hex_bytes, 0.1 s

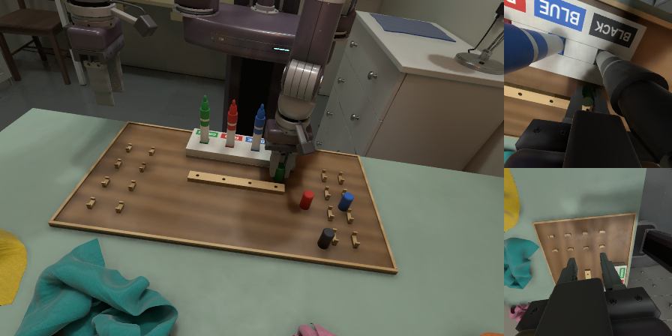R -237 275 494, -1 100 0, -2 0 100, 45. L 118 429 492, 0 100 0, 100 0 2, 22. Base. Camera 465, 8 66 75, 99 -12 0

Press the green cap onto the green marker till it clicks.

8007FB80280080080086B8017F475A7FF8027B9E04800800800
